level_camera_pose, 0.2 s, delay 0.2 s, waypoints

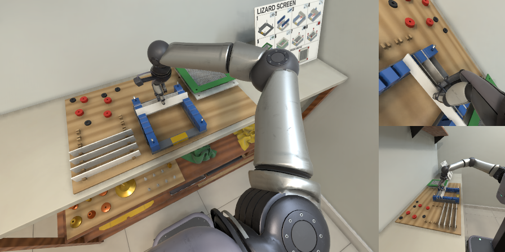R -103 460 430, 18 92 -35, -45 40 80, 0, tips 13 33 104, 19 45 105, 5 45 105, -8 36 47. Base. Head -27 56. Camera 1415, 0 83 56, 100 0 0
R474615357518592465455540580000t500500500i500500500m500500500r500500500 B500500500 E500500

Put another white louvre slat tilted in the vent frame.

R475616356513596476453527584001t501515494i499494498m500493496
